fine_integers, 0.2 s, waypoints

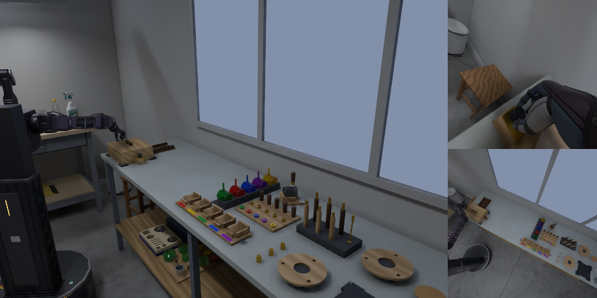R 648 -354 71, 0 0 -100, 82 -57 0, 11, tips 8 22 105, 17 54 105, 6 37 59, -8 35 52, -18 34 47. Base. Camera -1639 -1030 732, 95 -3 -31, -4 -100 -2
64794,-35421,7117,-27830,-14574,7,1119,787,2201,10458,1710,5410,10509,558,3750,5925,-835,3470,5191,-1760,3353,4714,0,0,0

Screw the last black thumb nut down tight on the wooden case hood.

64744,-35424,7119,-27836,-14560,20,0,1684,3932,9853,1526,3904,9959,556,3747,5932,-844,3469,5136,-1760,3356,4681,-2,-3,0
